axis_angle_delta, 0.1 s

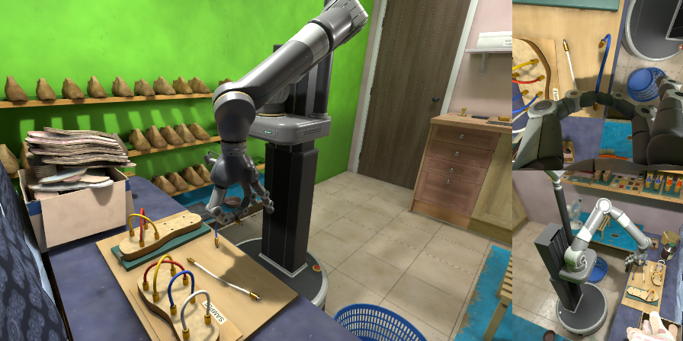R 485 281 144, 0 -1 -100, -100 -3 0, 0, tips 0 -13 158, 30 106 171, 0 6 161, -30 106 171. Base. Camera 861 732 498, -66 -66 -36, -71 70 3

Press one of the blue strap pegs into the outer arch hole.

position: -0.1 2.6 -2.5; rotation: 0.68 -0.66 0.30 0.3; gripper: 0.0; thumb: 0.0 0.8 -0.5; index: 0.0 0.1 0.0; middle: 0.0 -1.4 -0.8; ring: 0.0 0.1 0.0
base: 0.0 0.0 0.0
